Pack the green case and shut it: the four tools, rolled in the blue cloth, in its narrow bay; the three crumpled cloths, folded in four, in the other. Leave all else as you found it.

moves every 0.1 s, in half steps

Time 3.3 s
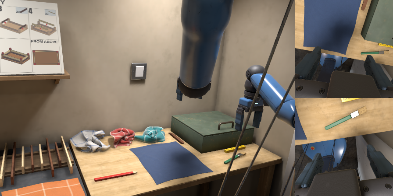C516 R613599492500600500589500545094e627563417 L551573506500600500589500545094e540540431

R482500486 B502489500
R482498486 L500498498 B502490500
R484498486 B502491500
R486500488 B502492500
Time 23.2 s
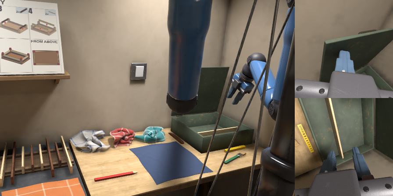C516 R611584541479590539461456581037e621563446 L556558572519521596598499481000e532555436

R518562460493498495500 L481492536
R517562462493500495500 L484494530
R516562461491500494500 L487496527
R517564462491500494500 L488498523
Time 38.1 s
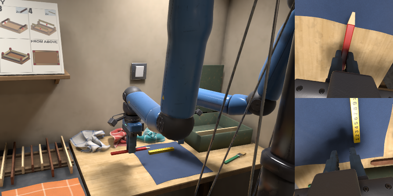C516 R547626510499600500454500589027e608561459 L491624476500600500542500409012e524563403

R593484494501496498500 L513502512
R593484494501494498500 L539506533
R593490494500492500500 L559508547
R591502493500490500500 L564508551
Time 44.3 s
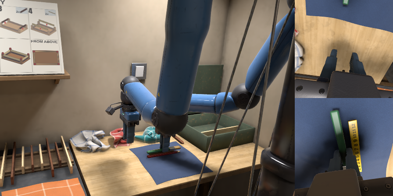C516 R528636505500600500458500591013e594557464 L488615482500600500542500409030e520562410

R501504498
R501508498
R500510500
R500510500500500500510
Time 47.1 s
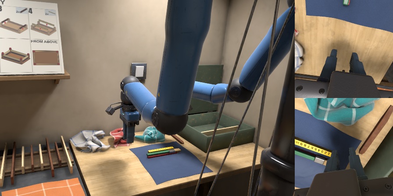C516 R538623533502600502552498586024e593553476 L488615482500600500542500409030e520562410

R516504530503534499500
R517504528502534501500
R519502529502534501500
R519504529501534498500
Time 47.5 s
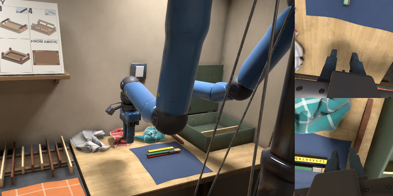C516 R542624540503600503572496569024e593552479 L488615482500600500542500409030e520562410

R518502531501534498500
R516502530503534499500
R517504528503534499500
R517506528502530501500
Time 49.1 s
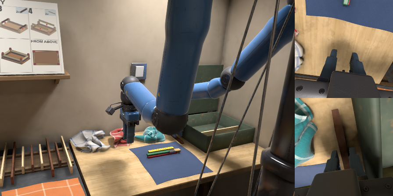C516 R548637550505600502592495540024e589545491 L488615482500600500542500409030e520562410

R503512499
R501510498
R500508500
R500508500
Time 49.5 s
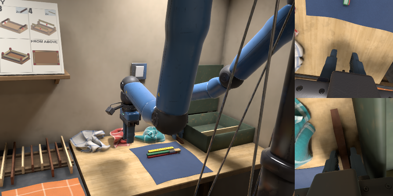C516 R549640550505600502592495540028e588544492 L488615482500600500542500409030e520562410

R500508500
hold
hold
hold
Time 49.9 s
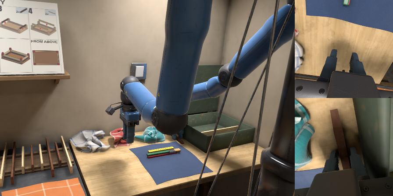C516 R548641550505600502592495540028e587543493 L488615482500600500542500409030e520562410

R501500498502500501472
hold
hold
hold
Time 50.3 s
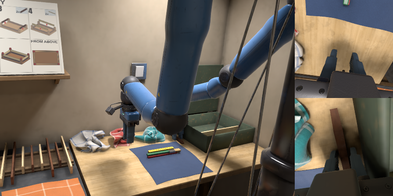C516 R549641550504600503592495540021e588544492 L488615482500600500542500409030e520562410

hold
hold
hold
hold
R499486497
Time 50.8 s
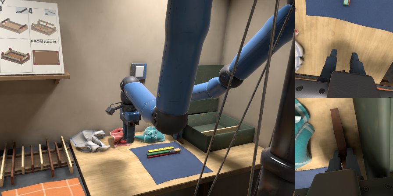C516 R549641550504600503592495540015e588544492 L488615482500600500542500409030e520562410

R497474497
R497472497
R497472492498498499500
R491470484497488501500
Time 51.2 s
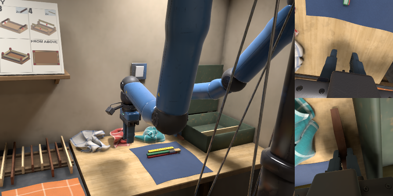C516 R548635549504600503591495540015e590547488 L488615482500600500542500409030e520562410

R485470473497478503500
R483468467499472504500
R483468467499472504500
R484468465497472503500
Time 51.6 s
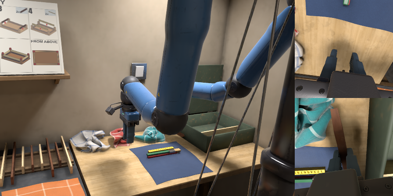C516 R544628543501600502582498557015e593551482 L488615482500600500542500409030e520562410

R483472467497472503500
R483486472497470501500
R484498474498466499500
R486504475500464500500
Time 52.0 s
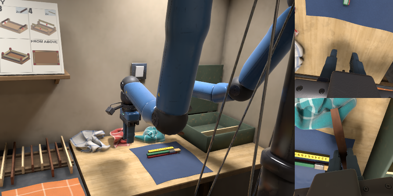C516 R541624536500600500566500575015e594553478 L488615482500600500542500409030e520562410

R488504476500464500500
R486504475500464500500
R486504475500464500500
R487504473499464502500
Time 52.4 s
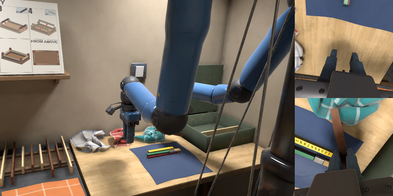C516 R538625530500600500542499591015e594554475 L488615482500600500542500409030e520562410

R487504473499464502500
R486504475500464500500
R486504475500466500500
R488504476500466500500
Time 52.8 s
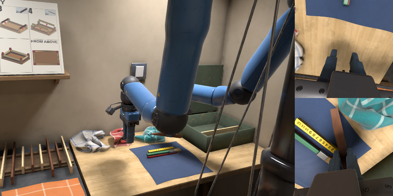C516 R535626525500600500515500599015e594555472 L488615482500600500542500409030e520562410

R486504475500464500500
R486504475500464500500
R486504475500464500500
R486504475500464500500
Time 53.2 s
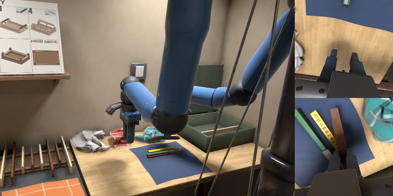C516 R531627519500600500487500599015e593555470 L488615482500600500542500409030e520562410

R486504475500464500500
R486504475500464500500
R488504476500468500500
R491512484500480500500
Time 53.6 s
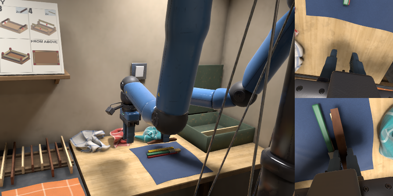C516 R529628514500600500461500592015e593556468 L488615482500600500542500409030e520562410

R496522494
R496526499
R496524499
R498518499
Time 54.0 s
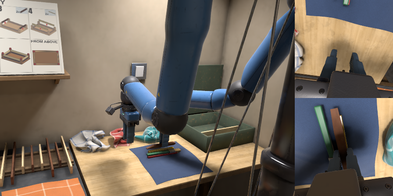C516 R528634513500600500458500591015e591555469 L488615482500600500542500409030e520562410

R498512499
R498508499
R500506500
R502504501
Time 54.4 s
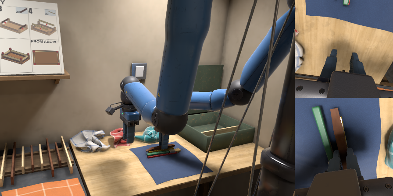C516 R527636513500600500458500591015e590554469 L488615482500600500542500409030e520562410

hold
hold
hold
R498498499500500500510
R498498499500500500506
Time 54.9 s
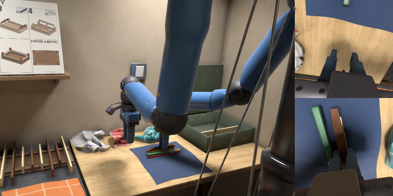C516 R527636513500600500458500591015e590554469 L488615482500600500542500409030e520562410

hold
hold
hold
hold
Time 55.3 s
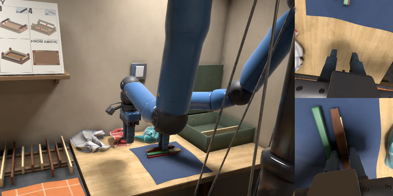C516 R527636513500600500458500591025e590554469 L488615482500600500542500409030e520562410

hold
hold
hold
hold
R502494501
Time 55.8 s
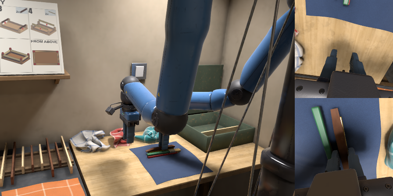C516 R527636513500600500458500591021e590554469 L488615482500600500542500409030e520562410

R503484499
R501476498
R500476500
R508478512500500500506
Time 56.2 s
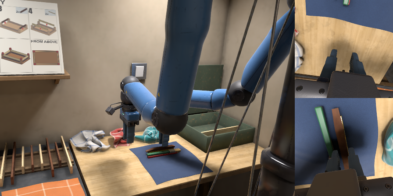C516 R527632513500600500458500591021e591555468 L488615482500600500542500409030e520562410

R519482533
R526486547500500500511 L505506515
R529486552 L513520544
R527494550 L516528562
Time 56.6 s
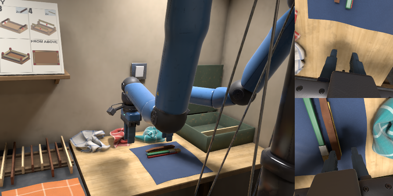C516 R532628522500600500458499591032e593555471 L489617487500600500542500409030e519561413

R523510544500498500500 L516530567500498500500
R521520539 L519530566
R520520536500498500500 L519528566
R520520536 L517528565503498499503
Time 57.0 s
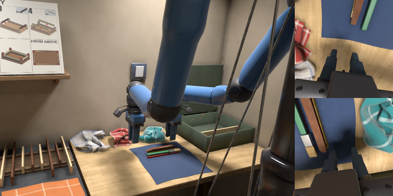C516 R537632531499600500457500590032e593553476 L493624502500600499543499410030e517558426

R520520536501498498500 L518528563
R515516527 L515528553500498500500
R507508514 L507526535
L504526523
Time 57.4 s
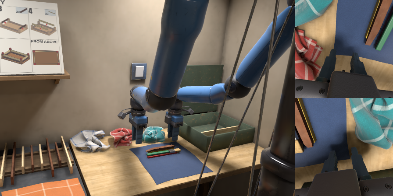C516 R541635537500600500456500590032e591551481 L496631513500600499544499410033e515553438

L501526518
L501518513
L502508505
L500502500
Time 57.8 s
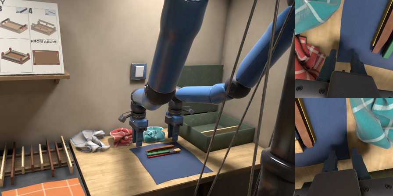C516 R541635537500600500456500590032e591551481 L496635516500600499544499410033e514550443

hold
L500498500
R500504500 L500504500
R500512500 L499512502
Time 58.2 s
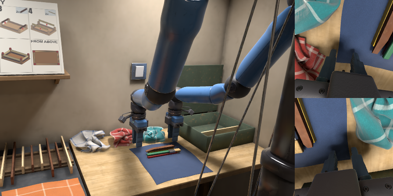C516 R541636537500600500456500590032e591551481 L496636516500600499544499410033e514550443

R499516502 L499518504
R499518502 L499520502
R499518502 L499518502
R500514500 L499512502
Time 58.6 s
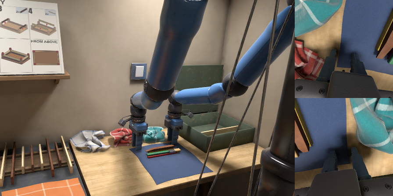C516 R541640537500600500456500590032e590549483 L496640517500600499544499410033e514548446

R500508500 L500508500
R500504500 L501506498
R500502500
hold
hold
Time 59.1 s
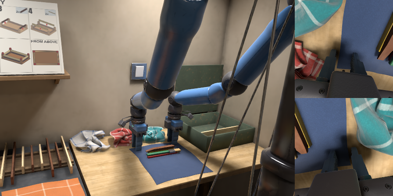C516 R541641537500600500456500590032e589549483 L496641517500600500544500410033e513548447

R501500496500500500495 L501502498500500500494
R502500494500500500490 L502502494500500500489
R502500494 L503502493
R502500494500500500485 L503502493500500500489
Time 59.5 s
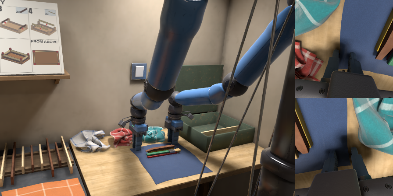C516 R541641536500600500456500590025e590550482 L496641516500600499544499410022e514548446

R502500494 L502502494
R502502494500500500494 L501502496502500501494
R502500494 L502502494
R502500494500500500497 L502502494500500500497
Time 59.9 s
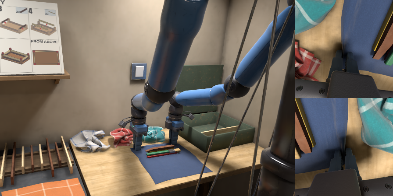C516 R541641535500600500456500590011e591551481 L497641515500600500544500410011e514550444

R502500494 L503502493
R502500494500500500495 L503502493500500500495
R502500494
L501502496
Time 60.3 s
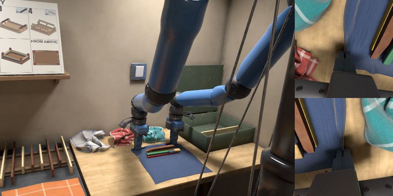C516 R542641534500600500456500590002e592552480 L497641514500600500544500410002e515551443

hold
hold
hold
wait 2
R500492500504502501500 L501494498504502501500
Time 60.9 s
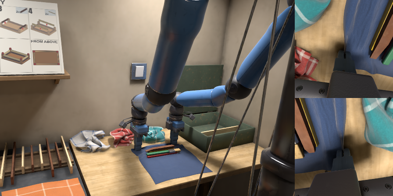C516 R542641534500600500456500590002e592552480 L497641514500600500544500410002e515551443

R503484499507502505500 L501484496507504503500
R506476491512502507500 L506474491510502506500
R508470486516502509500 L508470486514500508500
R511468478520500510500 L511470478520500510500
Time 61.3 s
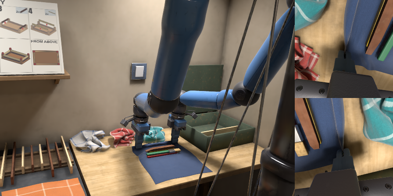C516 R543636532495600509458490590002e599557471 L498636512496600508543509410002e518556432

R513470473522500511500 L514470475523500512500
R516476470523500512500 L516476470525500514500
R518482466525500512500 L516482465525500514500
R518490466525500512500 L519488464525500512500
